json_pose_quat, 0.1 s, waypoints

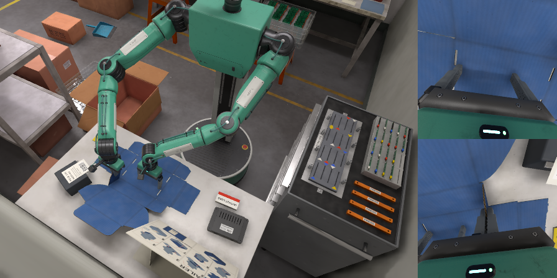R 727 -271 75, 9 -3 -100, -8 -100 2, 2. L 672 -119 16, 22 -2 -98, -7 -100 0, 105. Base. Camera 1104 328 1249, -53 -19 -82, -41 91 5
{"right": {"position": [0.727, -0.271, 0.075], "rotation": [0.011, 0.998, -0.042, 0.047], "gripper": 0.002}, "left": {"position": [0.672, -0.119, 0.016], "rotation": [0.004, 0.993, -0.037, 0.111], "gripper": 0.105}, "base": [0.000, 0.000, 0.000]}

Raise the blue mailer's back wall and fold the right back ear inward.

{"right": {"position": [0.713, -0.270, 0.073], "rotation": [0.015, 0.991, -0.037, 0.125], "gripper": 0.000}, "left": {"position": [0.668, -0.115, 0.001], "rotation": [-0.009, 0.994, -0.040, 0.106]}, "base": [0.000, 0.000, 0.001]}
